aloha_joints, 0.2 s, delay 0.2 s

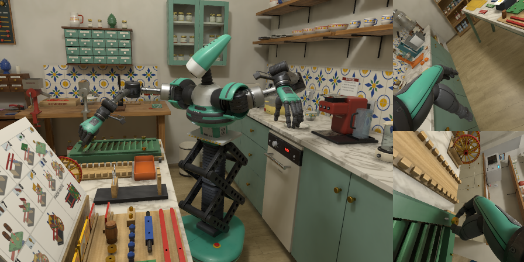R joints 106 44 -104 87 58 -51 15, 675 -221 951, 27 -41 -87, 84 55 0, 8, tips 18 31 124, 16 63 125, 6 45 63, -10 43 56, -22 42 51. L joints 77 143 -50 125 93 -75 47, 235 567 1130, 1 0 -100, -57 -82 -1, 96, tips 15 12 123, 21 -106 124, 4 -106 125, -13 -107 122, -28 -104 102. Torso joints 230. Base. Camera 1232 1066 1366, -69 -67 -25, -70 72 2
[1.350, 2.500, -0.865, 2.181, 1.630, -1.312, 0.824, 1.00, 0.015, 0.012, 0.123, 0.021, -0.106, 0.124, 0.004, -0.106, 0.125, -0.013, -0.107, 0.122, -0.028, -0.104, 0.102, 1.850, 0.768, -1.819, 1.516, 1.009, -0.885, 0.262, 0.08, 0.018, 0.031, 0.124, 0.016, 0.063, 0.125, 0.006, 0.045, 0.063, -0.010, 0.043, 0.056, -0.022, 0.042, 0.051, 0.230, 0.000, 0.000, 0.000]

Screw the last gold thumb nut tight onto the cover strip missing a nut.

[1.350, 2.500, -0.865, 2.181, 1.630, -1.312, 0.824, 1.00, 0.015, 0.012, 0.123, 0.021, -0.106, 0.124, 0.004, -0.106, 0.125, -0.013, -0.107, 0.122, -0.028, -0.104, 0.102, 1.840, 0.756, -1.831, 1.535, 0.936, -0.895, 0.313, 0.00, 0.018, 0.046, 0.119, 0.018, 0.048, 0.120, 0.006, 0.044, 0.064, -0.010, 0.042, 0.056, -0.022, 0.042, 0.051, 0.230, 0.000, 0.000, 0.000]
